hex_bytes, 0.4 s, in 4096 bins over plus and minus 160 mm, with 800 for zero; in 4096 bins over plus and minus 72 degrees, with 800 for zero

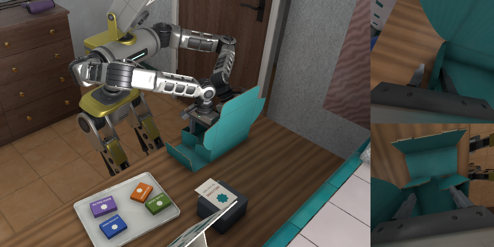R 88 848 1023, 0 100 0, -73 0 68, 84. L 250 895 1156, 44 83 -35, -67 5 -74, 39. Base. Camera 928, 2 61 79, 100 -3 0

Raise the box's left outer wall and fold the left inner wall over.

8008008008008008003C27EA83681A7D880083BFFF800800800
